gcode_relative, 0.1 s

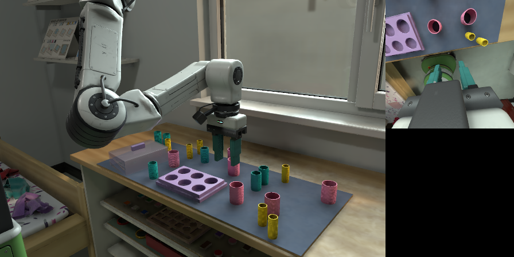R 468 -245 199, 0 0 -100, 0 -100 0, 44. Base. Camera -179 -735 549, 69 65 -31, 67 -74 -5

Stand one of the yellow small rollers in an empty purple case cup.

G91 G1 X4.0 Y13.0 Z-19.0 A0.0 B0.0 C0.0 S39.9
